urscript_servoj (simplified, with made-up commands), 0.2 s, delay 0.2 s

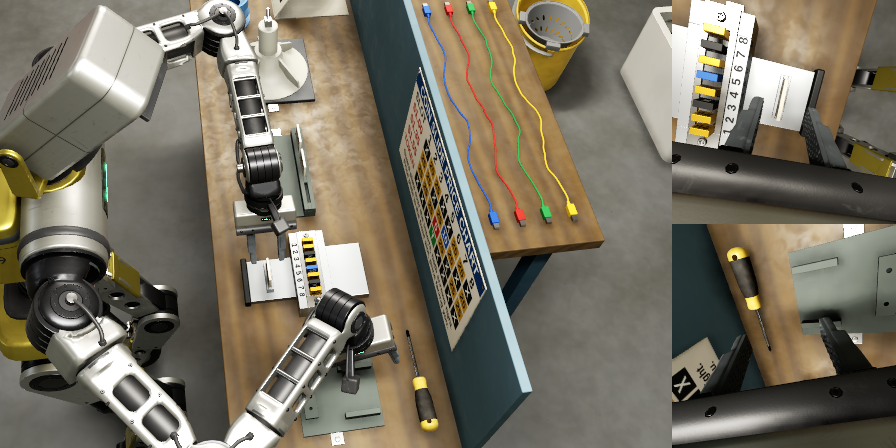R joints 68 55 -66 104 -117 86 -44, 510 -274 959, 34 -6 -94, -94 1 -34, 70. L joints 87 26 -101 111 -96 60 -5, 365 -13 913, 0 -33 -94, -100 1 0, 42. Torso joints 429. Base. Camera 269 -711 2166, 16 51 -85, 98 -18 8
right: servoj([1.1851, 0.9512, -1.1602, 1.8116, -2.0490, 1.5088, -0.7662])
right: rq_move(92)
left: servoj([1.5174, 0.4602, -1.7633, 1.9447, -1.6700, 1.0500, -0.0872])
left: rq_move(158)
set_torso([0.429])
set_base([0.000, 0.000, 0.0000])

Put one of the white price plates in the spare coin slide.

right: servoj([1.1808, 0.9511, -1.1623, 1.8104, -2.0525, 1.5037, -0.7656])
left: servoj([1.6475, 0.5873, -1.6771, 2.0524, -1.4966, 1.1546, -0.1372])
left: rq_move(87)
set_torso([0.432])
set_base([0.000, 0.000, 0.0001])
